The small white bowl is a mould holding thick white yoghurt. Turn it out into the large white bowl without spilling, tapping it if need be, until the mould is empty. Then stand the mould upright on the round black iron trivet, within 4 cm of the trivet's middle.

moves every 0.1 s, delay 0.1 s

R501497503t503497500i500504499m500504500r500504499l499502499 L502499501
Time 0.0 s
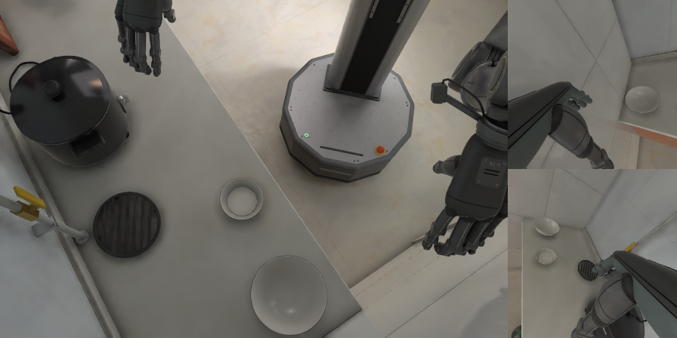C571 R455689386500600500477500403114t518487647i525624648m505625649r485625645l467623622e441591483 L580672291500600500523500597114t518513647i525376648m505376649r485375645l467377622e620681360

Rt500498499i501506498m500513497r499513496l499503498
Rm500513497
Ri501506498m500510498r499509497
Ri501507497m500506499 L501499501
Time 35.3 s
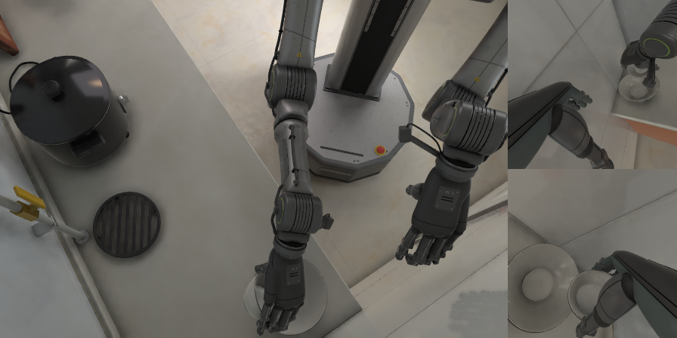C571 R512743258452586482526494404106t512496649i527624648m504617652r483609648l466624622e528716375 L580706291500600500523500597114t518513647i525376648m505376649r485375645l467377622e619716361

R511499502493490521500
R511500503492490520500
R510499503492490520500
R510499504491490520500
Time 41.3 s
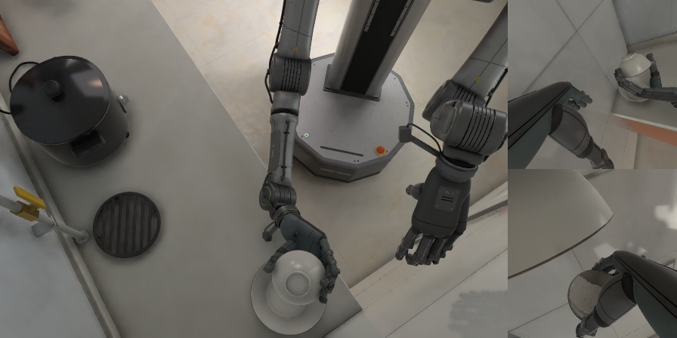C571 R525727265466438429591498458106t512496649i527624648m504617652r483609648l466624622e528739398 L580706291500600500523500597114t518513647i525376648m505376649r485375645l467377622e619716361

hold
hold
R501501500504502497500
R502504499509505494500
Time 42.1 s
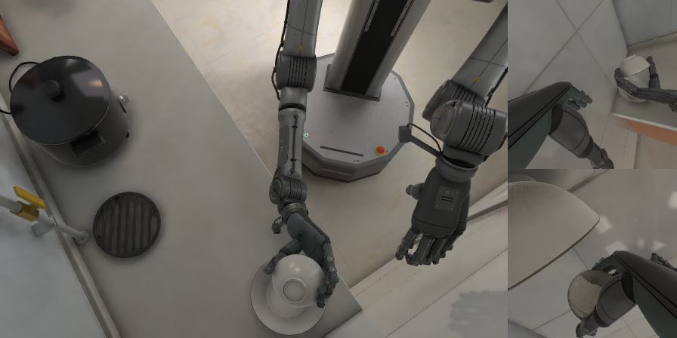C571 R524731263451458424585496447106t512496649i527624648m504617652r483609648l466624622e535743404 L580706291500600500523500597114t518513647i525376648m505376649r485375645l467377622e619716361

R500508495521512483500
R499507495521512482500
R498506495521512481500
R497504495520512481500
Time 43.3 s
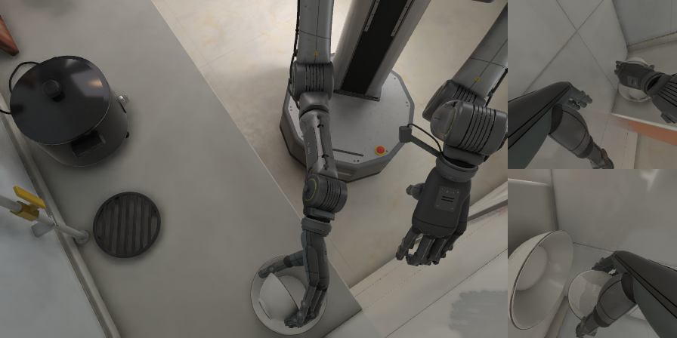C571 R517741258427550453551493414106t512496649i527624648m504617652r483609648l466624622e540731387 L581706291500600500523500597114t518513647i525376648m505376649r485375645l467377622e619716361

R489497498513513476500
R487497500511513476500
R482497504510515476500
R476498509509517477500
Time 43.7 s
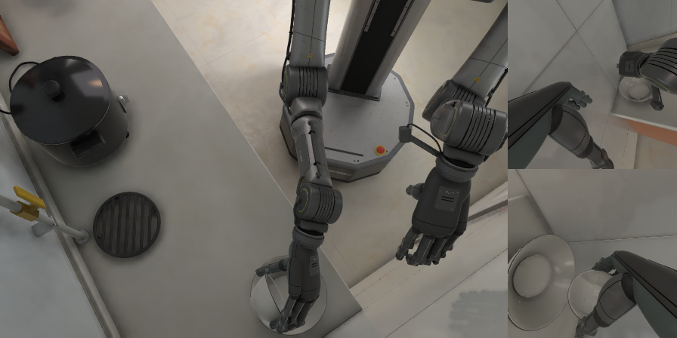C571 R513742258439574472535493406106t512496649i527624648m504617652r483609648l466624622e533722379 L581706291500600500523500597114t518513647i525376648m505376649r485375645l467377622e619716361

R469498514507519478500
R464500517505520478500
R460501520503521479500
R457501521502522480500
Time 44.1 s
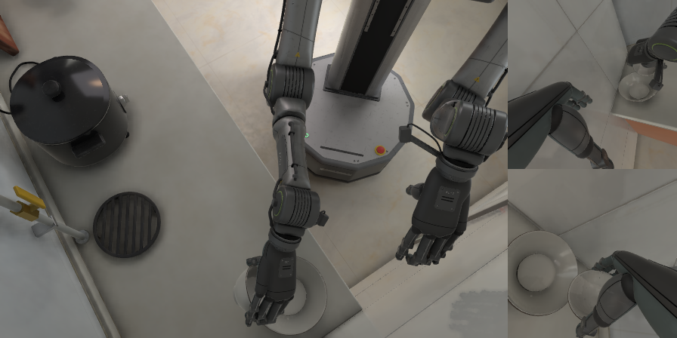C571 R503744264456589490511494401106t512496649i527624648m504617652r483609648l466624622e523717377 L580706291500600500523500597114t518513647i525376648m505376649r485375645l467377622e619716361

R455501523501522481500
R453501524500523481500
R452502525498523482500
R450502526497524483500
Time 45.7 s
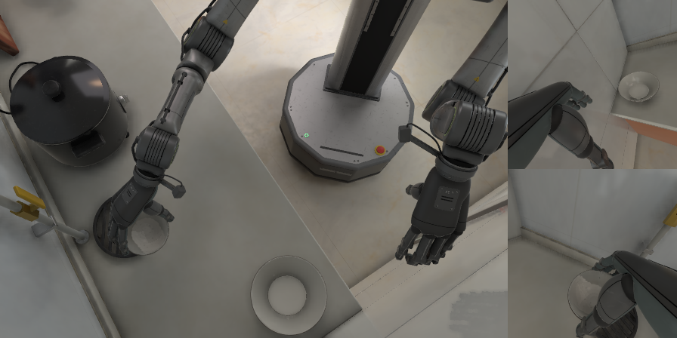C571 R435751298514593466413494451106t512496649i527624648m504617652r483609648l466624622e475720412 L580706291500600500523500597114t518513647i525376648m505376649r485375645l467377622e620716360

R455519524488520495500
R466523519490516496500
R479526513493510498500
R490525508
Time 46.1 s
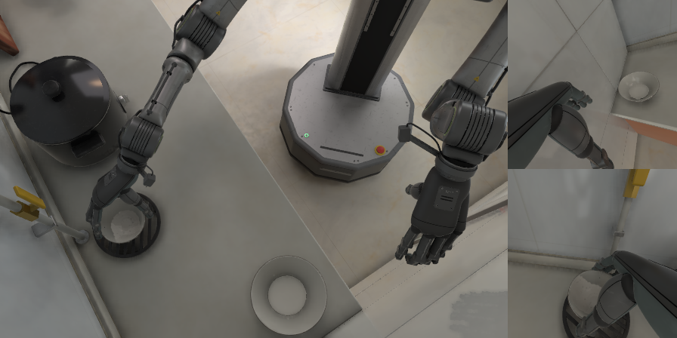C571 R422759304511587452405495469106t512496649i527624648m504617652r483609648l466624622e472722420 L580706291500600500523500597114t518513647i525376648m505376649r485375645l467377622e620716360

R497518503
R500511502
hold
R501504501
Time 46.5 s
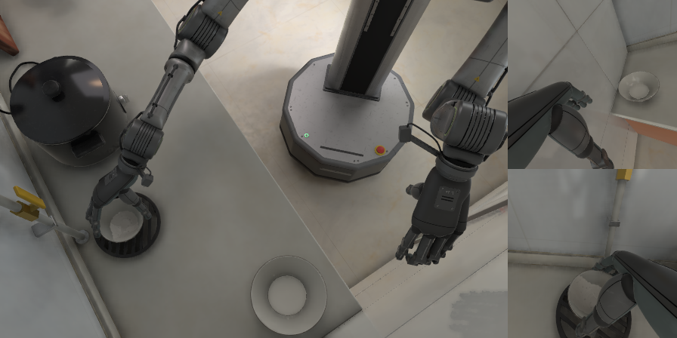C571 R420763305510586451405494471106t513496649i527624648m504616652r483609648l466624622e473723420 L581706291500600500523500597114t518513647i525376648m505376649r485375645l467377622e620716360

R501504501
hold
hold
Rt509486497i502508497m500514498r500511499
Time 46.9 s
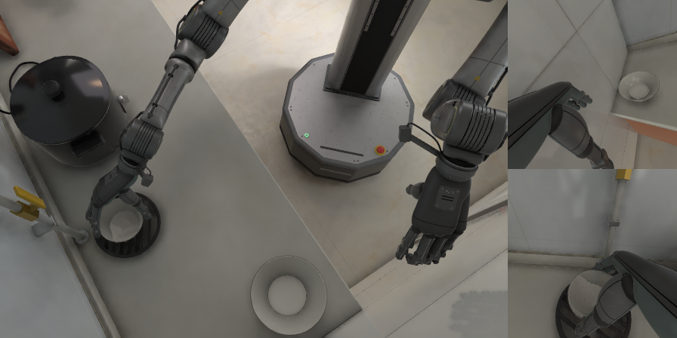C571 R420763305510586451404494471106t513496649i527624648m504616652r483609648l466624622e473723420 L580706291500600500523500597114t518513647i525376648m505376649r485375645l467377622e620716360

Rt511486496r499513498
Rt511487497i503507497m500514498r499513498
R502499500500500500500t503492497i501508496m500513496r499513497
Rt496498499i499512494m501512497r500513496
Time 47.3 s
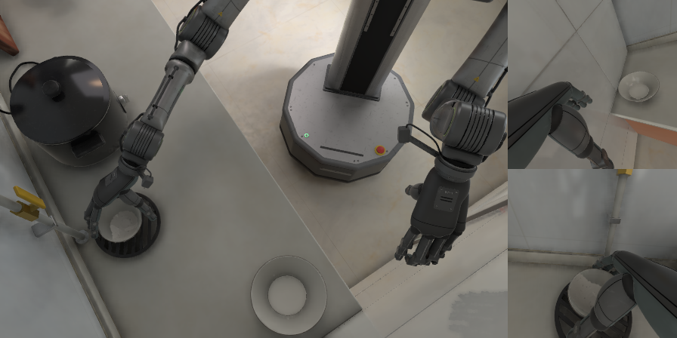C571 R420765305510587451404495471114t525482645i530633644m504633649r482624646l466625621e473724420 L580706291500600500523500597114t518513647i525376648m505376649r485375645l467377622e620716360

Rt494500500i498509496m501510497r501513496
Ri498504499r501510496
Rt498501500i498501499m500502499r501506497
Ri499501499
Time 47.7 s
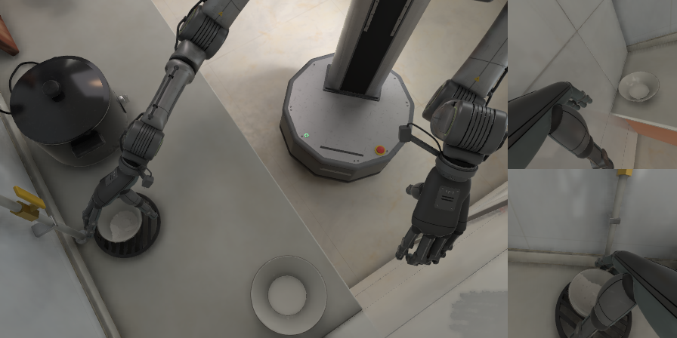C571 R420765305510587451404495471114t519482645i528641641m505643646r483638641l466625621e473723420 L580706291500600500523500597114t518513647i525376648m505376649r485375645l467377622e620716360

Ri500503498
Rt500501501
Rt500502501
Rt500501501
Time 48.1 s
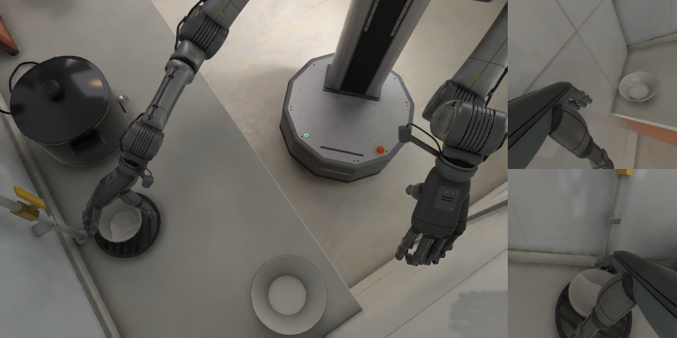C571 R420765305510587451404495471114t519483646i527641641m505643646r484639640l466625621e473723420 L580706291500600500523500597114t518513647i525376648m505376649r485375645l467377622e620716360

Rt500499500
R501495502
R502488504500501499500
R502478507500501498500
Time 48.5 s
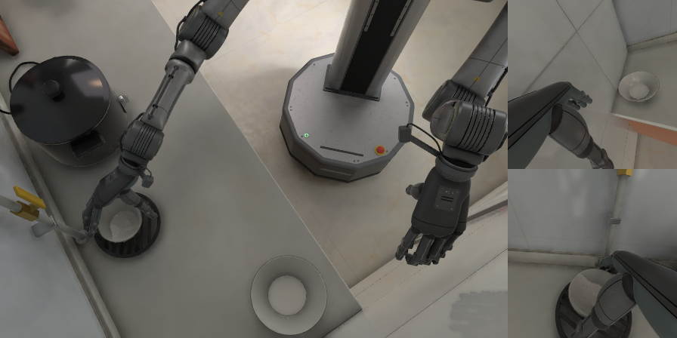C571 R420764305510587451404495471114t518482645i527641641m505643646r484639640l466625621e473723420 L580706291500600500523500597114t518513647i525376648m505376649r485375645l467377622e620716360

R502469510
R502460512501500498500
R504454514501500497500
R507451514
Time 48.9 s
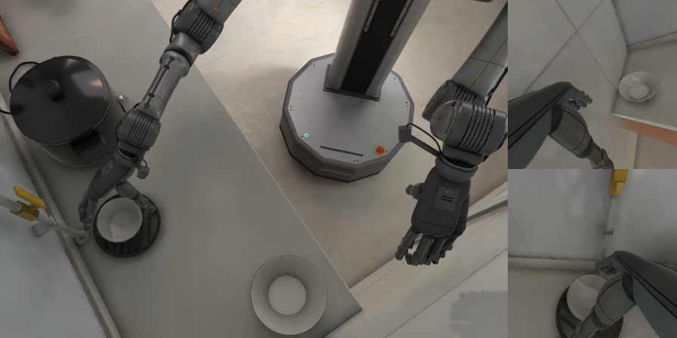C571 R421752308512587451404498472114t519482645i527641641m505643646r484639640l466625621e468721424 L580706291500600500523500597114t518513647i525376648m505376649r485375645l467377622e620716360

R511452515
R512456514500499499500
R513464513i500504498
R510475510
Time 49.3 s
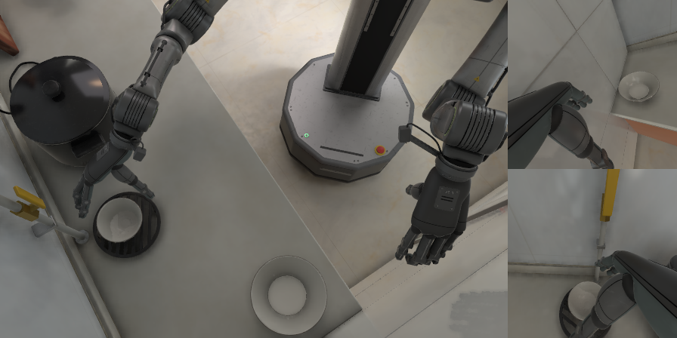C571 R424738313513586451404499472114t519482645i527642640m505643646r484639640l466625621e463717428 L580706291500600500523500597114t518513647i525376648m505376649r485375645l467377622e620716360

R507486506i500502499
hold
hold
R502498500500500499500
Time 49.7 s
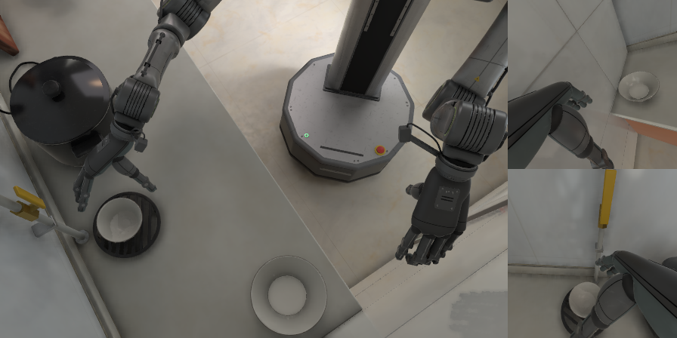C571 R426735314514586452404499472114t519482645i527644639m505643646r484639640l466625621e462716429 L580706291500600500523500597114t518513647i525376648m505376649r485375645l467377622e620716360

hold
hold
hold
hold
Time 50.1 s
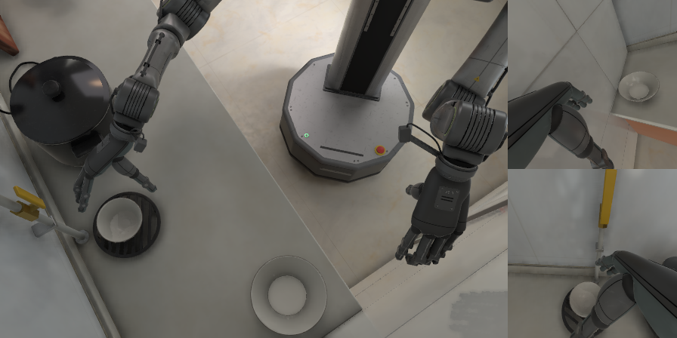C571 R426735314514586452404500472114t519482645i527644639m505643646r484639640l466625621e462715429 L580706291500600500523500597114t518513647i525376648m505376649r485375645l467377622e620716360

hold
hold
hold
hold
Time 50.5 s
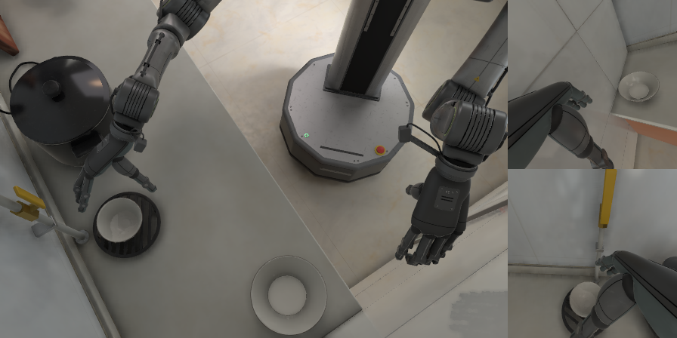C571 R426735314514586452404500472114t519482645i527644639m505643646r484639640l466625621e462715429 L580706291500600500523500597114t518513647i525376648m505376649r485375645l467377622e620716360

hold
hold
hold
hold
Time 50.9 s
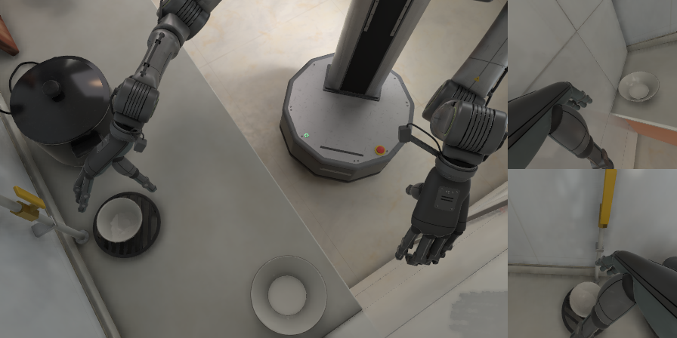C571 R426735314514586452404500472114t519482645i527644639m505643646r484639640l466625621e462715429 L580706291500600500523500597114t518513647i525376648m505376649r485375645l467377622e620716360

hold
hold
hold
hold
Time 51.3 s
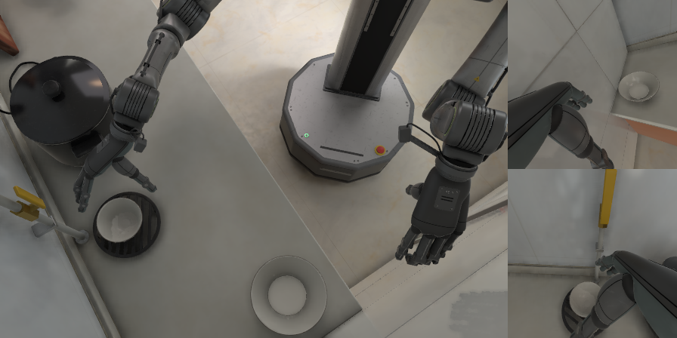C571 R426735314514586452404500472114t519482645i527644639m505643646r484639640l466625621e462715429 L580706291500600500523500597114t518513647i525376648m505376649r485375645l467377622e620716360

done
